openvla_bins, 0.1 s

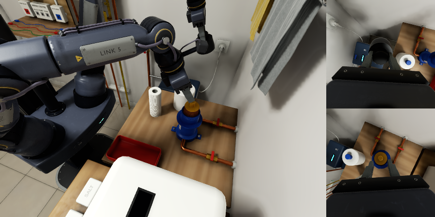R 82 -49 541, 44 53 72, 17 74 -65, 41. L 173 -314 715, 36 59 73, -16 80 -58, 43. Camera 615, 2 -66 -75

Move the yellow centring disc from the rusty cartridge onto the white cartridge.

131 131 133 128 127 128 85 128 128 128 128 128 128 69
